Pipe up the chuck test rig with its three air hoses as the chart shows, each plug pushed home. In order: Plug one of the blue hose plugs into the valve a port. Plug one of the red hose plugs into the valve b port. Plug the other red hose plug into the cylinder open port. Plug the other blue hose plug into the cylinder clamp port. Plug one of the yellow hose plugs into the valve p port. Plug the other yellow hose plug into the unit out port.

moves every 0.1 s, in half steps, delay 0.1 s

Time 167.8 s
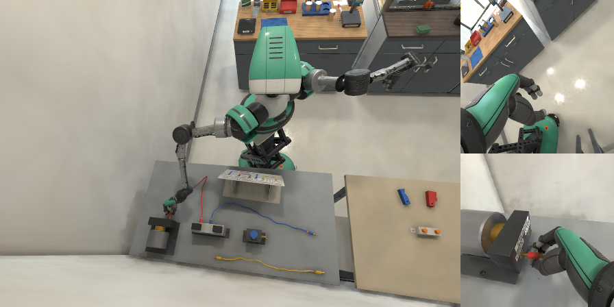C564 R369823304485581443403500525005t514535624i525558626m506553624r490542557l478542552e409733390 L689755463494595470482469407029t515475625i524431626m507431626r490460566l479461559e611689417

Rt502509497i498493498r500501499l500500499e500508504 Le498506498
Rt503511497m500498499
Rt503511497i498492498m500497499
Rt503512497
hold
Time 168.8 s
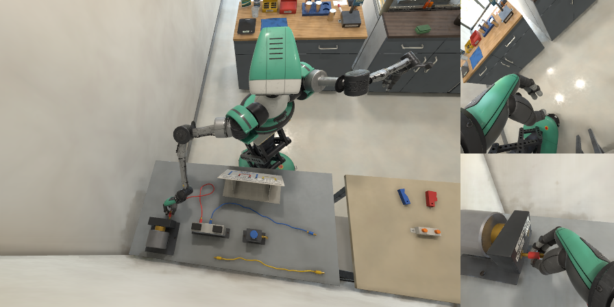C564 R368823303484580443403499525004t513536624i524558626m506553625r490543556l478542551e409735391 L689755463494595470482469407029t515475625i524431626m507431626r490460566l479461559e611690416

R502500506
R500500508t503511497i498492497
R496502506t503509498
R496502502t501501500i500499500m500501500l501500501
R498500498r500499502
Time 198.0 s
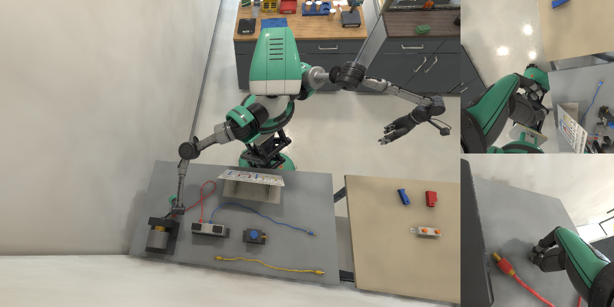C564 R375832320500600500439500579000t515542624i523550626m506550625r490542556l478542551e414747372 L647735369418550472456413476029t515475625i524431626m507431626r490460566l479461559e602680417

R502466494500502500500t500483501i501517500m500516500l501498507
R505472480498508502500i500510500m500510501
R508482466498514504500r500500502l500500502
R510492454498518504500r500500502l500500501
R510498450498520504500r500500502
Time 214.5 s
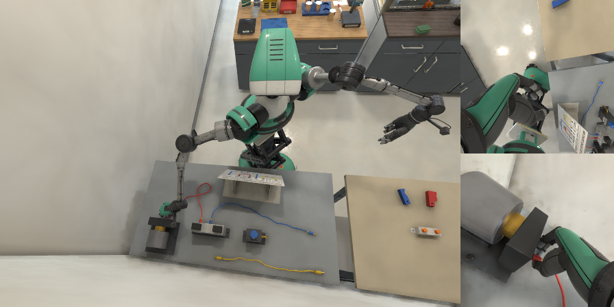C564 R366823300489599489401490507009t508533624i521556623m505557625r490543556l478542551e411742380 L647735370418549471456413476029t515475625i524431626m507431626r490460566l479461559e602681417

R501500470496500500500
R501500470
R503500474496498500500
R503500476
hold
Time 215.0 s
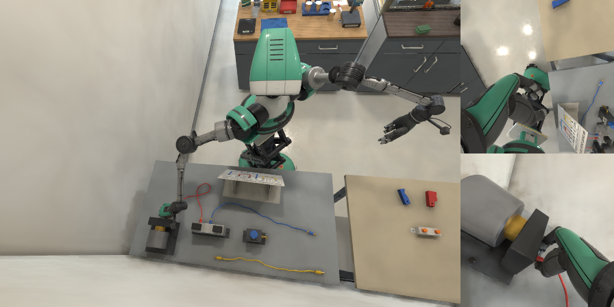C564 R366823299488599488401489508008t503534623i517556623m506557625r490543556l478542551e412742378 L648735370418549471456413476029t515475625i524431626m507431626r490460566l479461559e602681417

hold
R503500478
R505500482500496500500
R505500488502494500500
R506500494502494500500
R508500500502494498500
R508500504504494498500t516543476
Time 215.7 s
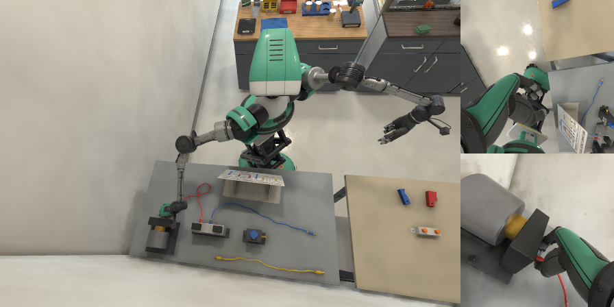C564 R366823299488599489401489506008t504534623i517556623m506558625r490543556l478542551e411741379 L647734369418550471456413476029t515475625i524431626m507431626r490460566l479461559e602681417

R506500506
R504502506502496500500t513543477i502481492
hold
hold
R502500504t511543477m499479488
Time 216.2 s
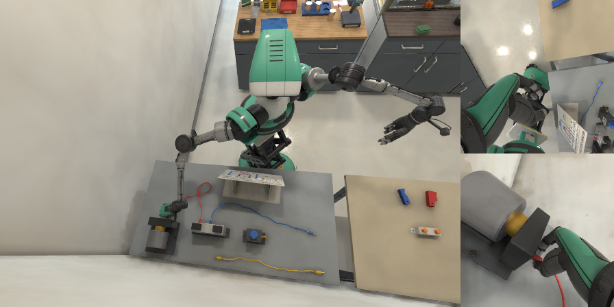C564 R367823300489599491401490503009t507534623i516558624m506558625r490543556l478542551e411741380 L647735369418550471456413475029t515475625i524431626m507431626r490460566l479461559e602681417

hold
hold
Rt511542477i503480490
hold
hold
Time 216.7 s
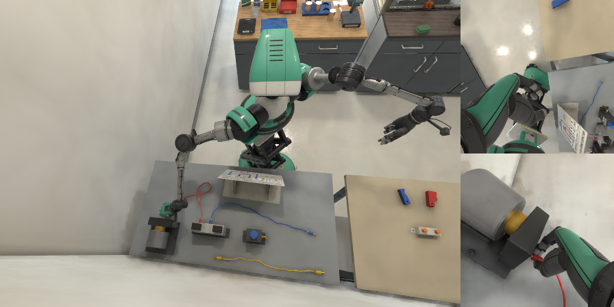C564 R368823301489599491401490503009t506534623i518558624m505558625r490543556l478542551e411741381 L647735369418550472456413476029t515475625i524431626m507431626r490460566l479461559e602681417

Rt513541478i499483492m499477487
hold
Ri498487494m498476485
Rt518538480i497489495m497475485
hold
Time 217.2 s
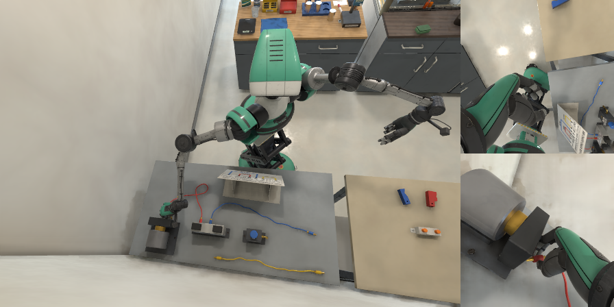C564 R368823301490599491401490503002t499538621i523550622m508560626r490543556l478542551e411741381 L647735369418550472456413476029t515475625i524431626m507431626r490460566l479461559e602681417

Rt521536481m496474484
hold
hold
Rt523537481m497473483
hold
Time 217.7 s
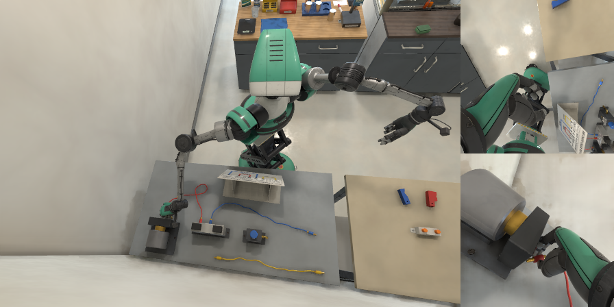C564 R368823301489599491401490503002t498539620i521551622m507560626r490543556l478542551e411741381 L647735369418550472456413476029t515475625i524431626m507431626r490460566l479461559e602681417

hold
Rt524537480i499489494m497472482
hold
hold
Rt524538480i498488494
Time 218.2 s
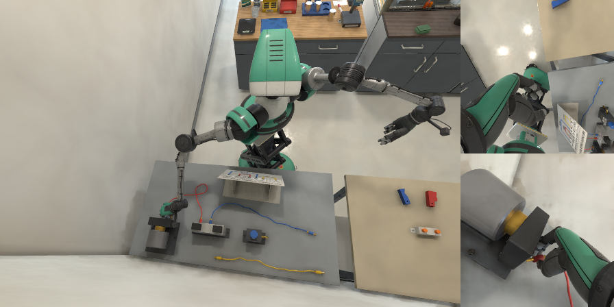C564 R368823301489599491401490503003t500538621i522551622m507560626r490543556l478542551e411741381 L647735369418550472456413476029t515475625i524431626m507431626r490460566l479461559e602681417

hold
hold
hold
Rt523539479i498485493
R500500502500502500500t522535483i498487494m497476486
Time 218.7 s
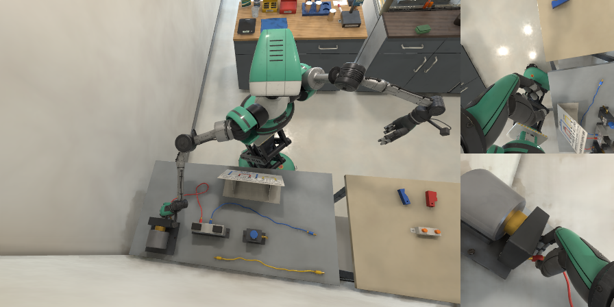C564 R368823301489599491401490503005t503537622i522553623m507560626r490543556l478542551e411741381 L647735369418550472456413476029t515475625i524431626m507431626r490460566l479461559e602681417

R502498510502508498500t520529488i497489495m498479488
R503498518502518496500t518525490m498481489
R503498528504528496500t514523492i498491496m498483491
R505498532504534494500t500515494i501496499m499494498
R505500532504538494500t498512495m500503503
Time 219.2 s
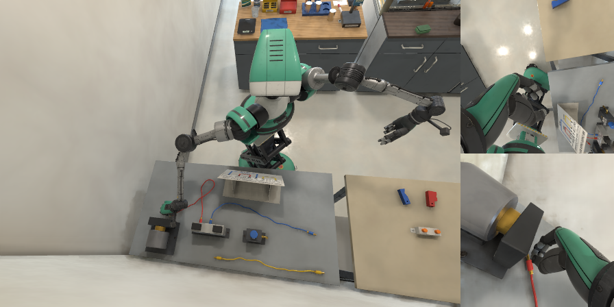C564 R368823304491599493401492515000t519545621i521554623m506544618r490543556l478542551e411741381 L647735369418550472456413476029t515475625i524431626m507431626r490460566l479461559e602681417

R503502528502540494500t496495503i502502502m501507507r500497510l501497509e506516494
R503504522502540494500t497496503i501499501m501505505
R503508518502538496500i500497501m501504505
R501510514502538498500t498499501i500495500
R501508514502538498500t498499500i499498499m500502501
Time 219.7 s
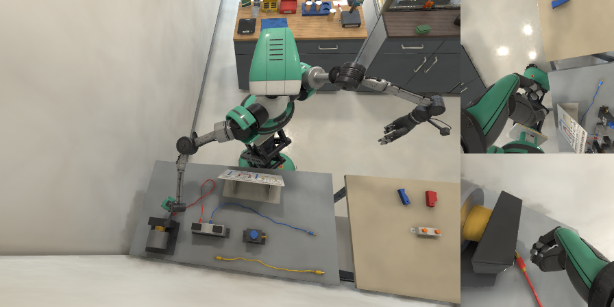C564 R369823311494600497411496545000t517544623i524556625m506548623r490540565l479539559e412744378 L647734369418550471456413476029t515475625i524431626m507431626r490460566l479461559e602681417

R503506514500540496500t499508497i499495498m500498499r500500499l500501498
R503506516500540496500t499515494i498492496m499495497r500500497l501500497
R501508516500538496500t500517493i498491496m499494497l501500497
R501508516500538498500t500515494m499495498r500500497l501501497
R501508516500540498500i498491497m500496498r500500497l501500497
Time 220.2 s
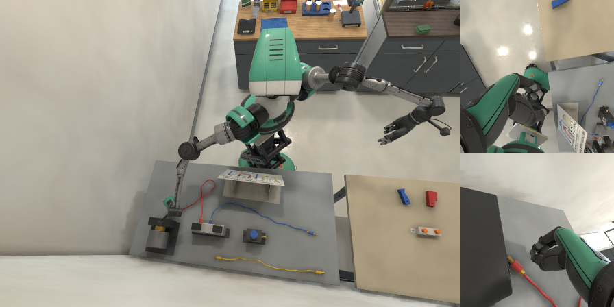C564 R370826315497600499434498575000t517546623i524553625m506546623r490540563l479539557e415747371 L647735369418550472456413476029t515475625i524431626m507431626r490460566l479461559e602681417

R501508516500540496500i498491497l500500498
R501508514500538496500t500513495m500497498r500500497l500500498
R501508514500534498500r500501497l500500498
R500510510500526498500l500501498
R500512506500516498500r500501498l500501498
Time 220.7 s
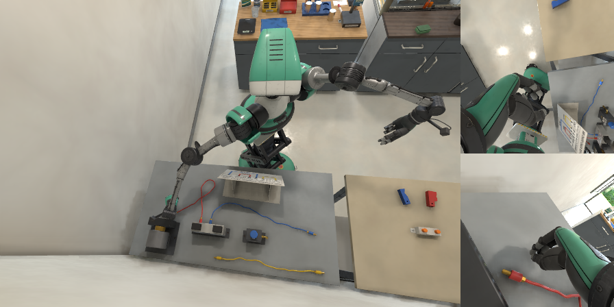C564 R370828319499600500464500593000t517547623i525554626m506545623r490540559l479539554e418750365 L647735369418550472456413476029t515475625i524431626m507431626r490460566l479461559e602681417

R500516502r500501498
R500516502l500501499
R500512500r500501499l500501499
R500506502r500501499l500501499e500510504
R500502500r500501499
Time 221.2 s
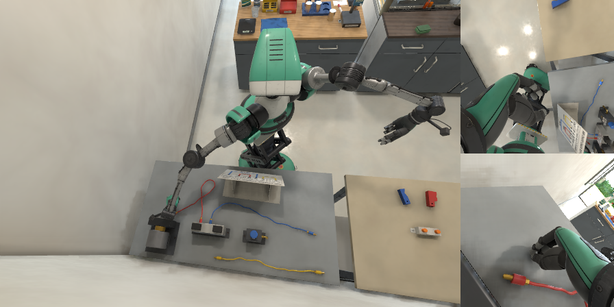C564 R370832320500600500471500596000t517547623i525554626m506545623r490542557l478541551e420753362 L647735369418550472456413476029t515475625i524431626m507431626r490460566l479461559e602681417

Rr499501499
hold
hold
Rt500511495i497492497m500498499
R500498500t499500499i499500499m500507501r500499503l501499503
Rt498485501i500510500m501517502r500499504l501498507
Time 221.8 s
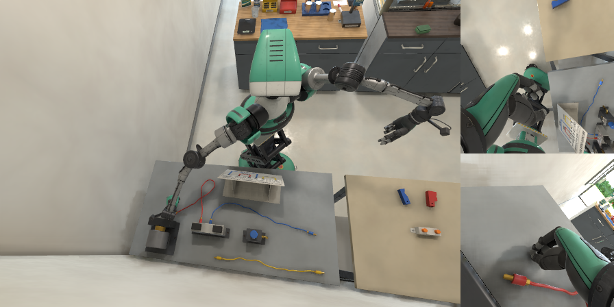C564 R370832320500600500471500596000t517547623i524554626m506546623r489543556l478542551e420754362 L647735369418550472456413476029t515475625i524431626m507431626r490460566l479461559e602681417

Rt498478501i501515500m501521502r501498508l501498505
Ri501513500m501518502r500499504l500499503
Ri499507500m500510501l500500502
Rr500500502
hold
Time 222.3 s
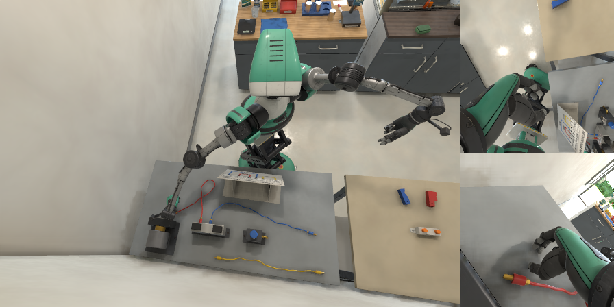C564 R370832320500600500471500596028t515525624i524569625m507568625r490541563l478539557e420753362 L647735369418550472456413476029t515475625i524431626m507431626r490460566l479461559e602682417

R502498502l500500502
R502490502r500500502
R500482500
R502474496500498502500l501500501
R506470490500494502500
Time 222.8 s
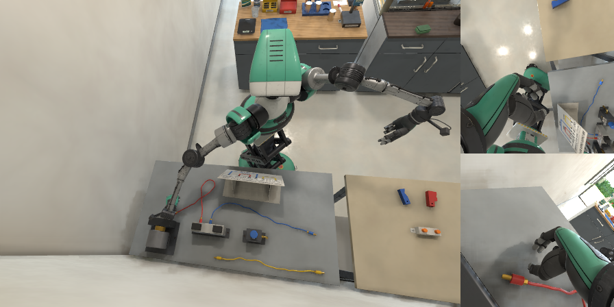C564 R370830320500600500471500596030t515524624i523569625m506569625r490541566l478539559e419753363 L647735369418550472456413476029t515475625i524431626m507431626r490460566l479461559e602682417

R513478477498486502500
R519490467498480504500
R522498461498478506500
R522504463498478506500
R515512473498484504500
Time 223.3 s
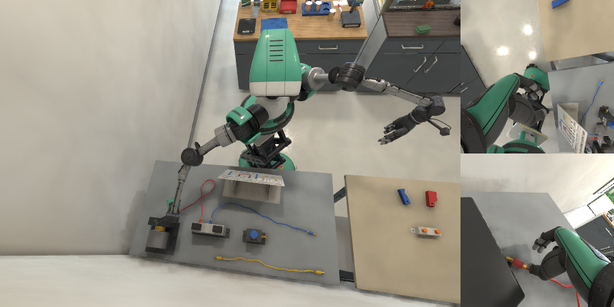C564 R374826312496600498457500590030t515524624i523569625m506569625r490541566l479539560e418750364 L647735369418550472456413476029t515475625i524431626m507431626r490460566l479461559e602682417

R507518486498492502500
R502522494
R500524498
R500518500
R500510502
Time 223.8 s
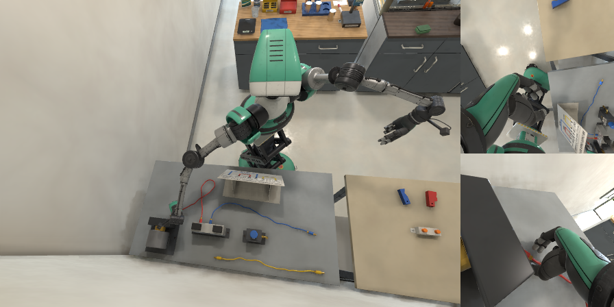C564 R376832309495600497452500588030t515524624i523569625m506569625r490541566l479539560e420751362 L647735369418550472456413476029t515475625i524431626m507431626r490460566l479461559e602682417

R498504508500502498500
R497502516500504498500
R495500524502508498500
R493500530502512498500
R494500534502514498500
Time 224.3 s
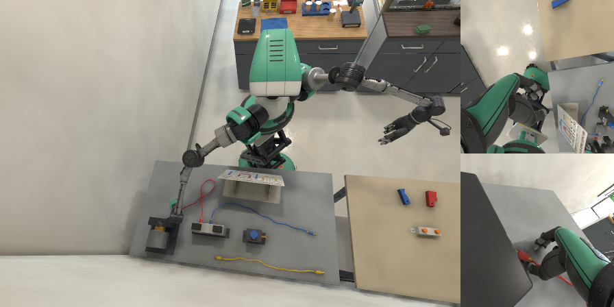C564 R375832313496600498456500590030t515524624i523569625m506569625r490541566l479539560e419752363 L647735369418550472456413476029t515475625i524431626m507431626r490460566l479461559e602682417

R494500534502512496500
R495500526500510496500
R495500520500508498500
hold
R498500504
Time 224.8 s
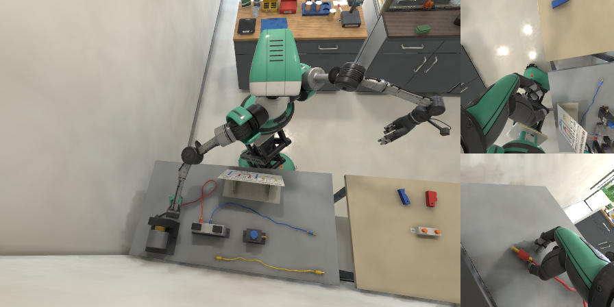C564 R374833320498600499464501593030t515524624i523569625m506569625r490541566l479539560e417752368 L647735369418550472456413476029t515475625i524431626m507431626r490460566l479461559e602682417

hold
hold
hold
hold
hold
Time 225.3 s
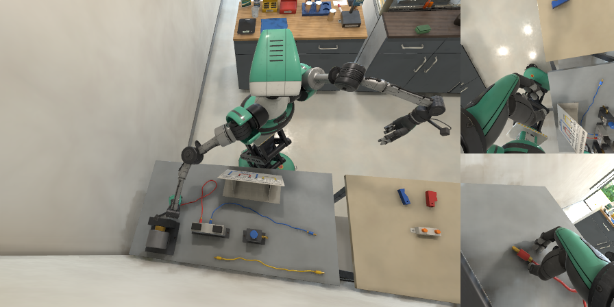C564 R374833320498600499464500593030t515524624i523569625m506569625r490541566l479539560e417752368 L647735369418550472456413476029t515475625i524431626m507431626r490460566l479461559e602682417

hold
R500498496500502500500
R498498492500504500500
R493498486500506500500
R489496482500506498500
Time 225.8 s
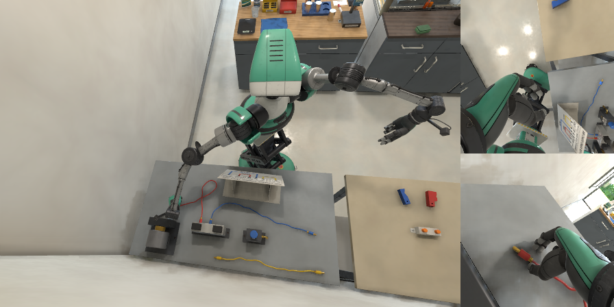C564 R373832319498600499466500594030t515524624i523569625m506569625r490541566l479539560e418752366 L647735369418550472456413476029t515475625i524431626m507431626r490460566l479461559e602682417

R485496485500506498500e520510465
R485498487500506500500e525518467
R486500491500506500500e527522469
R488502495500506500500e527520469
R492504498e521518475
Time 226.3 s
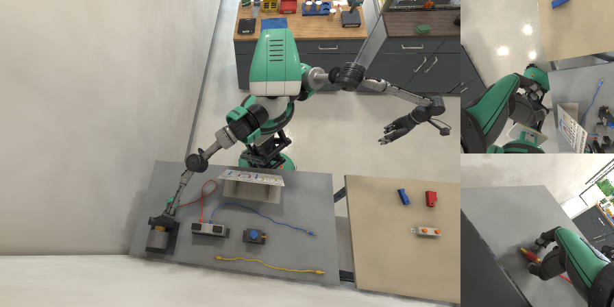C564 R370832316500600499472501596030t515524624i523569625m506569625r490541566l479539560e424756358 L647735369418550472456413476029t515475625i524431626m507431626r490460566l479461559e602681417

R498506498e513512483
R500506500
R500504500
hold
hold
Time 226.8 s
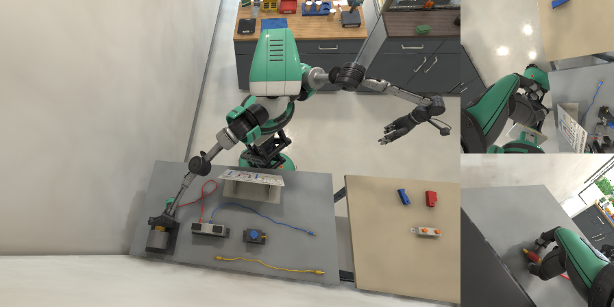C564 R369833316499600499473501596030t515524624i523568625m506569625r490541566l479539560e427758354 L647735369418549471456413476029t515475625i524431626m507431626r490460566l479461559e602681417

Ri501501500
hold
R500504500500500500500t500502500i500497500m500498500
R498502498t500504500i500495500m500495500
R498500498
Rt500504500i500495500m500495500
R500502500t500504500i500495500m500495500
Ri500495500
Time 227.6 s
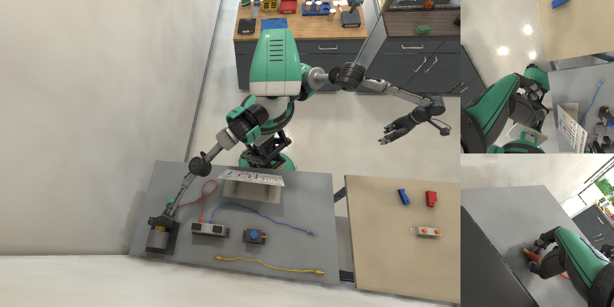C564 R369833315499600499473500596021t515528624i524564625m506564625r490541566l479539560e427758353 L647735369418550472456413476029t515475625i524431626m507431626r490460566l479461559e602681417

Rt500504500i500494500m500495500
Rt500504500i500494500m500495500
Rt500499500i500498500m500495500
R500500498t500502499i499498499m500500499e502508500
R500496498t501507498i499496498m500499498r500500499l500500499
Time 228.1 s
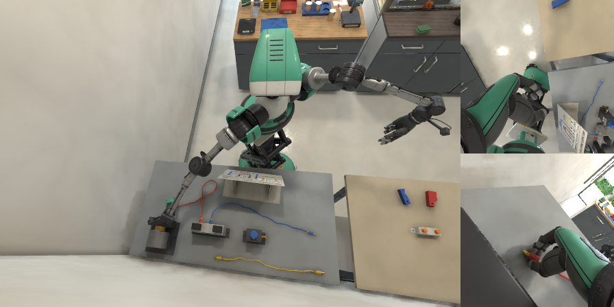C564 R369833315499600500473500596013t515530625i524559626m506558626r490541566l479539560e427758353 L647735369418549471456413476029t515475625i524431626m507431626r490460566l479461559e602681417

Rt501513497i499495498m500498498r500500497l500500497
Rt501513496m500496498
Rt501512497r500500497
Ri499494498m499495498r500500497l501501498
R500498500t501513496i498492498m499494498l501501498
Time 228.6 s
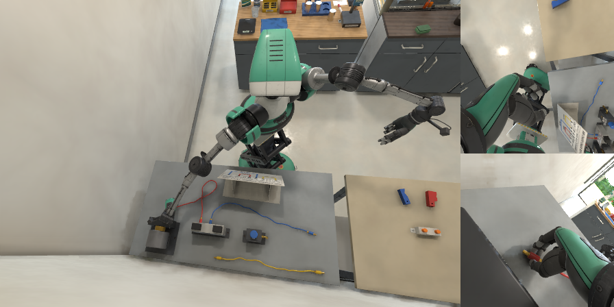C564 R369832315499600499473501596011t515532624i524558625m507558625r490540563l479539557e427759354 L647735369418550472456413476029t515475625i524431626m507431626r490460566l479461559e602681417

R500492500500492500500t502521492i498489496m499490496r500500497l501501498
R500484502500484500500t503524491i497487495m499489495r500500497l500500498
R500474504500474500500t503525491m499489495l500500498
R500468506500466500500r500501497l500500498
R500470504502462500500t503525490i498487495l500501498
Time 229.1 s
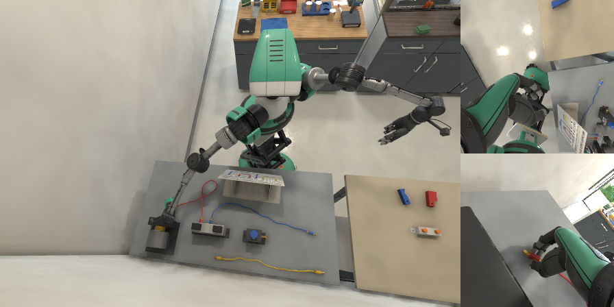C564 R369829315499600499462500593010t515532624i523557625m506557625r490540559l479540554e423759362 L647735369418550472456413476029t515475625i524431626m507431626r490460566l479461559e602681417

R502476500502462500500
R502486494502462502500
R500494492502460504500r499501499l500501499
R500498492502460504500
R500498492500460504500
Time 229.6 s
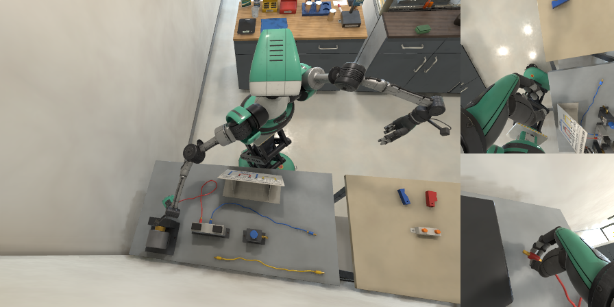C564 R369824315497600500433498574010t515533624i524557626m505558625r490542557l478541552e417758374 L647735369418550472456413476029t515475625i524431626m507431626r490460566l479461559e602681417

R500498492500460504500
R502498494500460504500
R502498494500462504500
R500498492500462504500
R500498492500460504500
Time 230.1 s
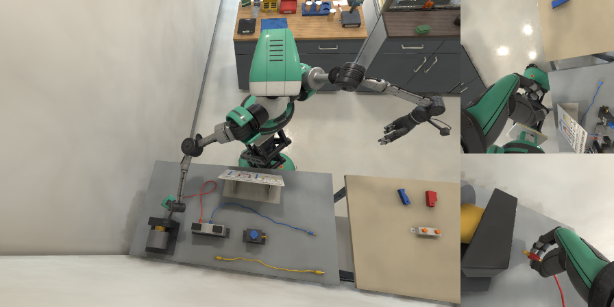C564 R369823313494600500411494545010t515533624i524557626m505558625r490542556l478542551e415755382 L647735369418550472456413476029t515475625i524431626m507431626r490460566l479461559e602681417

R500498492498460506500
R500498492498460504500
R500498492498462504500
R500498490498472504500
R499498484498482502500
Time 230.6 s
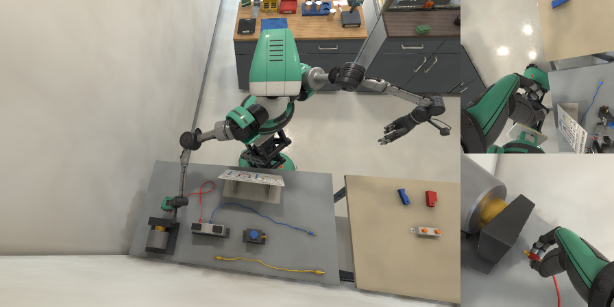C564 R368823310490599496401490511010t515533624i524557626m505558625r490542556l478542551e413752391 L647735369418550472456413476029t515475625i524431626m507431626r490460566l479461559e602681417

R499500478500490500500
R497500476500496500500
R497500480
R497498486
hold
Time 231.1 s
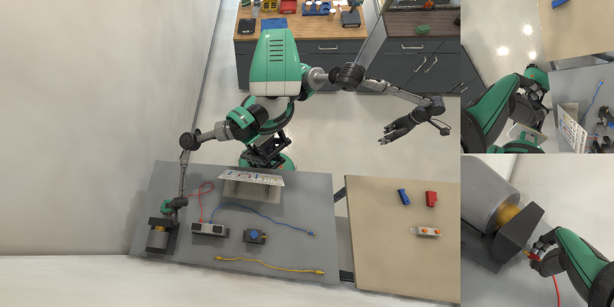C564 R368823305490599495401490502010t515533624i524558626m505558625r490542556l478542551e413752388 L647735369418550472456413476029t515475625i524431626m507431626r490460566l479461559e602681417

hold
hold
hold
hold
hold
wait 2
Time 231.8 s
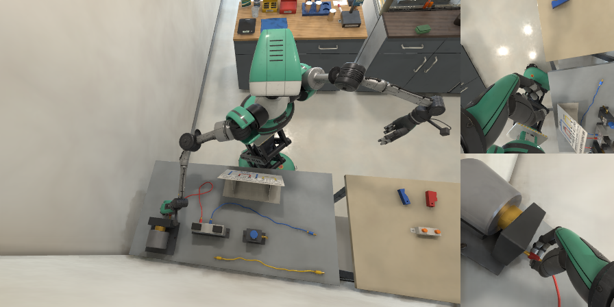C564 R368823305489599495401490502010t515533624i524558626m505558625r490542556l478542551e413752387 L647735369418550472456413476029t515475625i524431626m507431626r490460566l479461559e602681417

hold
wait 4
Rt501524490i497486494r500501499
hold
hold
hold
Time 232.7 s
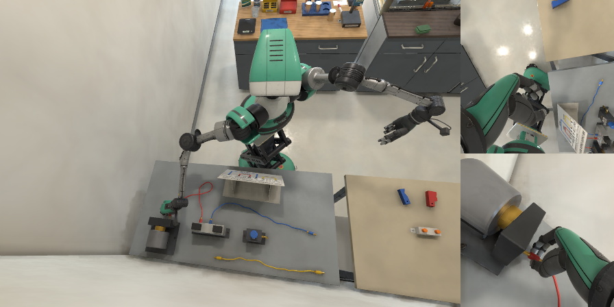C564 R368823305489599495401490502010t514533624i524557625m505558625r490543556l478542551e413752387 L647735369418550472456413476029t515475625i524431626m507431626r490460566l479461559e602681417

hold
hold
hold
hold
hold
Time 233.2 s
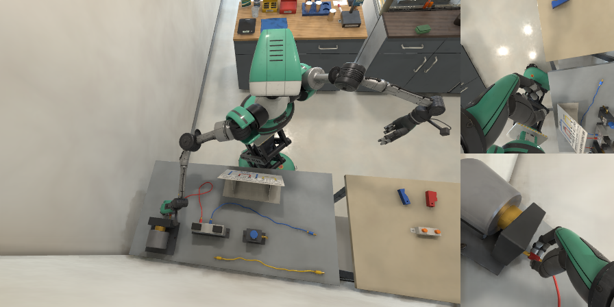C564 R368823305489599495401490502010t514533624i524557625m505558625r490543556l478542551e413752387 L647735369418550472456413476029t515475625i524431626m507431626r490460566l479461559e602681417

R502498498498504500500
R502498498498508500500t503525491
R502498496498510500500
R502498494496512500500
R502498492496510500500
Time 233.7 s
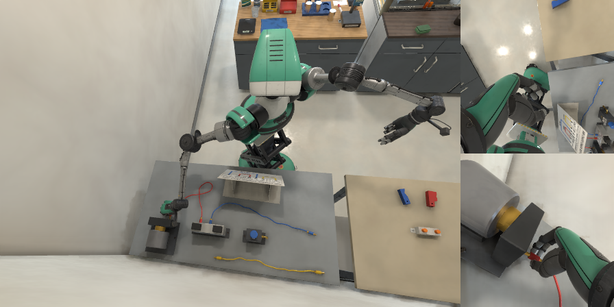C564 R368823304489599494401490508010t514532624i524557625m505558625r490543556l478542551e413752386 L647735369418550472456413476029t515475625i524431626m507431626r490460566l479461559e602681417

R500498492
R498498492
R500500492
R500500494
R500498496
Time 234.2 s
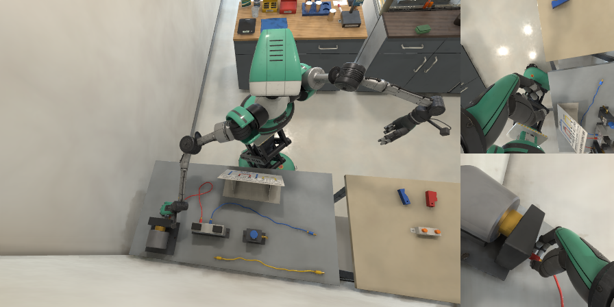C564 R368823302489599493401490512010t514533624i524557625m505558625r490543556l478542551e414753384 L647735369418550472456413476029t515475625i524431626m507431626r490460566l479461559e602681417

hold
R502498498t504525490
hold
hold
R500500496t505529488i496484493m500487494
